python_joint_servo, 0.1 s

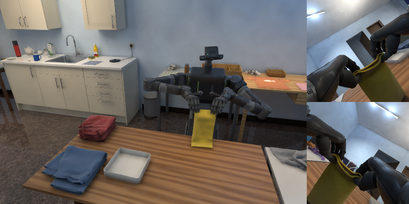R joints 105 45 -96 129 5 -60 92, 552 -49 225, 69 29 -66, 61 25 75, 0, tips 16 38 124, 20 55 126, 4 52 125, -12 48 122, -28 50 110. L joints 69 38 -54 129 9 -65 58, 551 49 225, 69 -28 -67, -62 25 -74, 0, tips 16 -41 123, 21 -57 125, 4 -56 125, -12 -51 122, -28 -53 109. Torso joints 182. Base. Camera 1762 -29 843, -88 -23 -42, -24 97 -2
right.servo_j([1.837, 0.791, -1.674, 2.244, 0.087, -1.054, 1.606])
right.gripper.move(0.000)
right.move_thumb(0.016, 0.038, 0.124)
right.move_index(0.020, 0.055, 0.126)
right.move_middle(0.004, 0.052, 0.125)
right.move_ring(-0.012, 0.048, 0.122)
right.move_little(-0.028, 0.050, 0.110)
left.servo_j([1.202, 0.657, -0.950, 2.246, 0.165, -1.136, 1.015])
left.gripper.move(0.000)
left.move_thumb(0.016, -0.041, 0.123)
left.move_index(0.021, -0.057, 0.125)
left.move_middle(0.004, -0.056, 0.125)
left.move_ring(-0.012, -0.051, 0.122)
left.move_little(-0.028, -0.053, 0.109)
torso.move(0.182)
base.move(0.000, 0.000, 0.000)

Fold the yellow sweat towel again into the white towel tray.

right.servo_j([1.904, 0.790, -1.647, 2.217, 0.223, -1.029, 1.554])
right.move_thumb(0.018, 0.062, 0.114)
right.move_index(0.020, 0.039, 0.119)
right.move_middle(0.005, 0.048, 0.121)
right.move_ring(-0.012, 0.047, 0.122)
left.servo_j([1.276, 0.640, -0.929, 2.221, 0.264, -1.177, 0.980])
left.move_thumb(0.018, -0.062, 0.114)
left.move_index(0.020, -0.042, 0.119)
left.move_middle(0.004, -0.051, 0.122)
